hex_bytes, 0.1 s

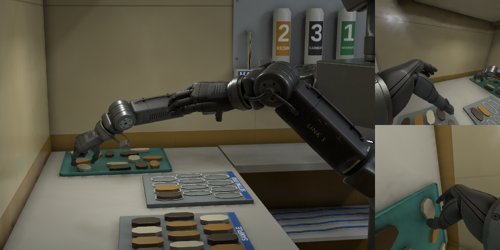R -319 426 1633, -25 82 52, -90 0 -44, 27, tips 13 12 104, 13 67 105, 5 37 63, -9 33 56, -18 33 50. L 18 178 1098, -30 62 73, 94 33 11, 81, tips 13 10 103, 18 -89 104, 3 -89 105, -11 -90 102, -24 -88 86. Base. Camera 1256, 0 19 98, 100 0 0

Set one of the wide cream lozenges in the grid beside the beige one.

81C7FB821800800800A9D8008148008007F2800800800800800800800800800800800800800800800800000800800800800800800800800800800800800800800800800800800
